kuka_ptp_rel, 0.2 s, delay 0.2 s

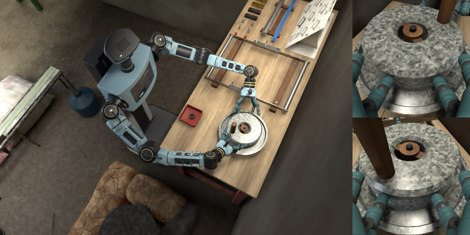R joints 64 18 -52 51 -77 61 -154, 664 -26 911, 24 83 -51, 96 -28 -1, 112, tips 19 -66 131, 19 66 131, -19 36 137, -19 -41 138. L joints 54 24 -23 53 -92 78 -159, 659 157 911, 27 -82 -51, -95 -32 0, 112, tips 19 66 131, 19 -66 131, -19 -33 137, -19 39 138. Torso joints 632. Base. Camera 741 -516 2278, -28 31 -91, 88 47 -11

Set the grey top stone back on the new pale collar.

R: PTP_REL {A1 0.13, A2 10.63, A3 -1.33, A4 16.32, A5 -6.81, A6 -2.42, A7 17.96}
R: SET_middle({middle_x 0.0, middle_y 28.9, middle_z -4.3})
R: SET_ring({ring_x 0.0, ring_y -24.4, ring_z -4.4})
L: PTP_REL {A1 -5.91, A2 7.23, A3 3.60, A4 14.87, A5 -3.09, A6 -0.85, A7 13.94}
L: GRIP(111.1)
L: SET_middle({middle_x 0.0, middle_y -22.1, middle_z -6.1})
L: SET_ring({ring_x 0.0, ring_y 18.4, ring_z -5.3})
